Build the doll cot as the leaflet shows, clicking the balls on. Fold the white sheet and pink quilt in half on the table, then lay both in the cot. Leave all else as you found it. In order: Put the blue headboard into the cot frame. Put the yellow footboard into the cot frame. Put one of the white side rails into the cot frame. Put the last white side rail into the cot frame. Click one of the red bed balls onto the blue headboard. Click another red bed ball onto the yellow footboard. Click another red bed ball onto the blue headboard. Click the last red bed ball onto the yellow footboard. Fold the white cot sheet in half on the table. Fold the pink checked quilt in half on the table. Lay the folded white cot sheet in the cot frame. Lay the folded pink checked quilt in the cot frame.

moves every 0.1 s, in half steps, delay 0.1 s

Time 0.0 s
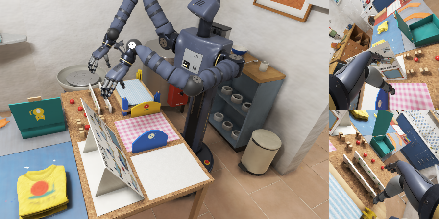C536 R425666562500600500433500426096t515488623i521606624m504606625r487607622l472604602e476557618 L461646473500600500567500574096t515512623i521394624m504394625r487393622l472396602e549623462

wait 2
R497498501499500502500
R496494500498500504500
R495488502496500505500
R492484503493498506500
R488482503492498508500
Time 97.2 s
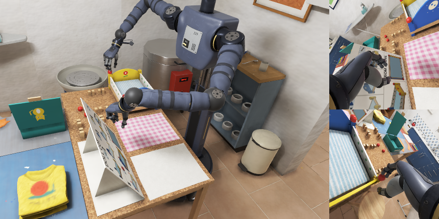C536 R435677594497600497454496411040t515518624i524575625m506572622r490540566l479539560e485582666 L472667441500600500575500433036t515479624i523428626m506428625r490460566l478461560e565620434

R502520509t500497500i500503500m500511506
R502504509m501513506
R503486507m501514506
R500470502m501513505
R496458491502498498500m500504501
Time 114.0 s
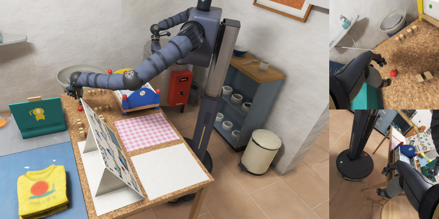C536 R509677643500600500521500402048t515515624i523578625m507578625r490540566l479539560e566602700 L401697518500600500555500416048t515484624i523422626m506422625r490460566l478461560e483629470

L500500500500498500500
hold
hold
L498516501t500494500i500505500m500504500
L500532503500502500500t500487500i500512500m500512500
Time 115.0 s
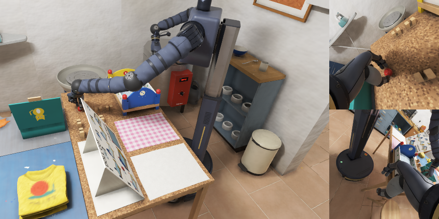C536 R509677643500600500521500402048t515515624i523578625m507578625r490540566l479539560e566602700 L401709519500600500555500416027t515473624i524433626m506431625r490460566l479461560e483633477

L500506500t501488496i499507498m500505498r500500497l500500498
Lt501486496i499507498
Lt501487496m500505498r500500497l501500497
Lt501486496i499509498m500506498r500500497
Ll501499498
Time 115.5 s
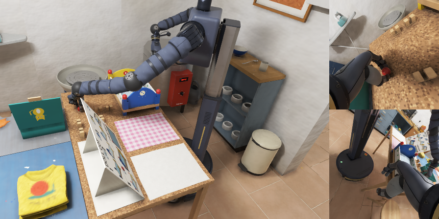C536 R509677643500600500521500402048t515515624i523578625m507578625r490540566l479539560e566602700 L401711519500600500555500416020t515470624i524435625m506435624r490460563l479461557e483634478

Lr500500497l500500498
hold
L500496500t502486496r500499497l500500498
L500480500
L501456502t502487496r500499498l500499498
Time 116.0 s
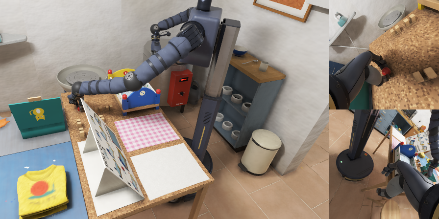C536 R509677643500600500521500402048t515515624i523578625m507578625r490540566l479539560e566602700 L401711519500600500555500416020t515470624i524436626m506435624r490460559l479460554e483634478

L510430510e505468452
L522416524e509462447
L535418541t502486496r500499499l500499499e511466453
L547428552t502484495i498509497m500507498e508472463
L554440562t503482495i498510497
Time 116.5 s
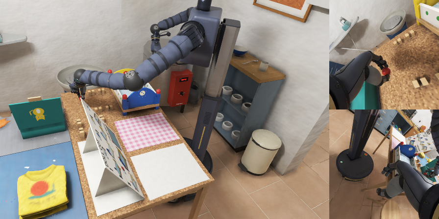C536 R509677643500600500521500402048t515515624i523578625m507578625r490540566l479539560e566602700 L406692525500600500555500416020t515470624i524436626m506435624r490458557l478459552e484627467

L557448567t503481494i498511496m499508497r499499499
L561456569
L563462572t502483495i498510497
L564466574
L566470573
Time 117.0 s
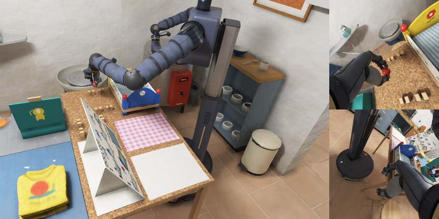C536 R509677643500600500521500402048t515515624i523578625m507578625r490540566l479539560e566602700 L421679543500600500555500416019t515470624i524436625m506436624r490457556l478458551e485623463

L567474574m500506498
L566476576
L566480576
L566482576
L567484577t502485495e485518548
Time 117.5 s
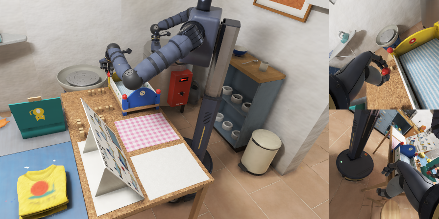C536 R509677643500600500521500402048t515515624i523578625m507578625r490540566l479539560e566602700 L439671564500600500555500416020t515470624i524436625m506435625r490457556l478458551e483627470

L568486576e484518554
L567488577t501487496i499509497m500505498e486524562
L567492577t501488497i499508498e488526568
L567494577t501489497m501504499e492524573
L568498576501500502500t501488497e497524577
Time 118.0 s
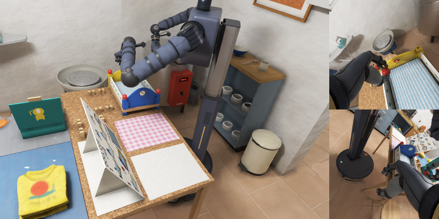C536 R509677643500600500521500402048t515515624i523578625m507578625r490540566l479539560e566602700 L458668586500600500555500416020t515470624i524436625m506435625r490457556l478458551e478633486

L570502578
L568508576t502489497
L561518569
L551526557t502490497i498507498
L533534535m500504499
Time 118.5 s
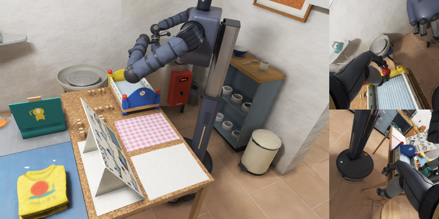C536 R509677643500600500521500402048t515515624i523578625m507578625r490540566l479539560e566602700 L476670607500600500555500416020t515471624i524436626m507435625r490457556l478458551e480640508

L515536516
L505524503i499507498
Lt501488497
hold
Lm499504498
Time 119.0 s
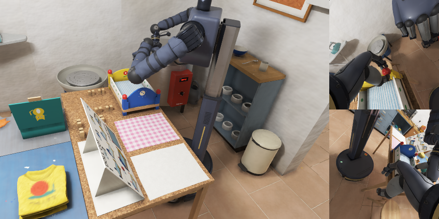C536 R509677643500600500521500402048t515515624i523578625m507578625r490540566l479539560e566602700 L480677612500600500555500416020t516471624i524436626m507435625r490457556l478458551e483644513

L500500500
L500504500
L502508499
L502510499
L500510500
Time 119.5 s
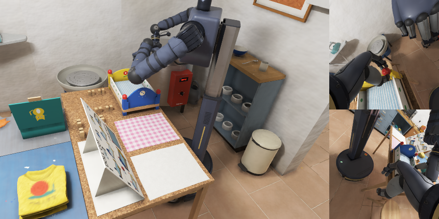C536 R509677643500600500521500402048t515515624i523578625m507578625r490540566l479539560e566602700 L480678612500600500555500416020t515471624i524436626m506435625r490457556l478458551e483644512

L500510500t501487497i499508498
L500510500
L499512498
L500512497m501505498
L502508499t501490497
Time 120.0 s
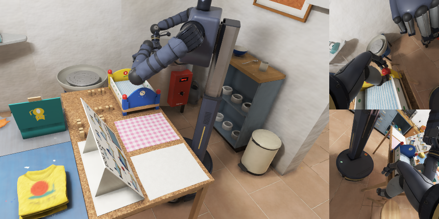C536 R509677643500600500521500402048t515515624i523578625m507578625r490540566l479539560e566602700 L480681612500600500555500416020t515470624i524435626m506435625r490457556l478458551e484645512

hold
Lt501489497i498509497
Lt502487496m499506498
L502502499t502488496
L502500499t501495499i500503499m500502499
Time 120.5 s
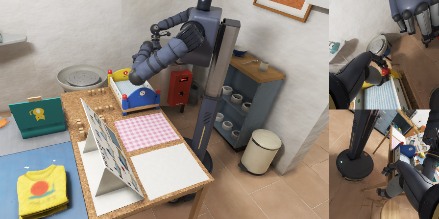C536 R509677643500600500521500402048t515515624i523578625m507578625r490540566l479539560e566602700 L480681612499600500555501416020t515470624i524436625m506435625r490457556l478458551e484646512

L500496500t500501500i500499500m501499500
L500492500t500502500i500498500m501498500
L500490500t500503500i500497500m500497500
L500486500t500504500i500496500m500496500
L500480500t500509500i500491500m500492500r500501504l501502502e491490502
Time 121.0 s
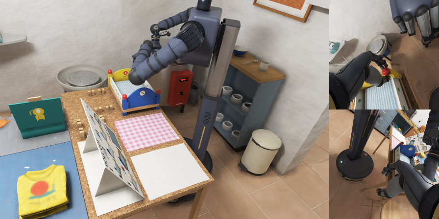C536 R509677643500600500521500402048t515515624i523578625m507578625r490540566l479539560e566602700 L480680612500600500555500416025t514473624i524433626m507432625r490457556l478458551e484645512

L502474496m500494500l501503503e489488499
L507472489r501503504l501502505e491490495
L511482481i500499500r500501505
L514496473r500501505l500500503
L513504477r500500504
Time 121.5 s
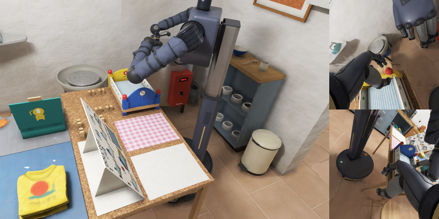C536 R509677643500600500521500402048t515515624i523578625m507578625r490540566l479539560e566602700 L481674610500600500555501416042t514481624i524424626m507425625r490460561l479461556e482643511

L509506485l500500502
L503512495
L503518500r500500501l501500502
L500522500
L502528499
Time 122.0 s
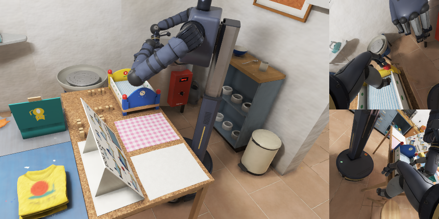C536 R509677643500600500521500402048t515515624i523578625m507578625r490540566l479539560e566602700 L484676607499600501555501416042t514481624i524425625m507425625r490460566l479461559e484645508

L500530497m500499501
hold
Lm500498502
Li501497501
Lt501503500i501494501m500494502
